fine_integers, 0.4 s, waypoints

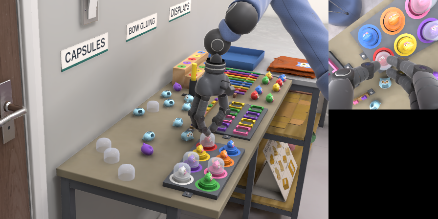R 436 -546 859, 1 0 -100, 97 -25 1, 12, tips 0 -17 176, 15 16 178, -15 18 177. Base. Camera 1520 265 1452, -68 -63 -37, -69 72 5
43578,-54593,85881,24766,19193,64,1198,0,-1747,17585,1517,1624,17759,-1517,1779,17741,0,0,0

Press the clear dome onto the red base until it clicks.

43619,-54597,85544,24766,19195,60,957,0,-1872,17663,1517,1657,17841,-1517,1675,17837,1,0,2
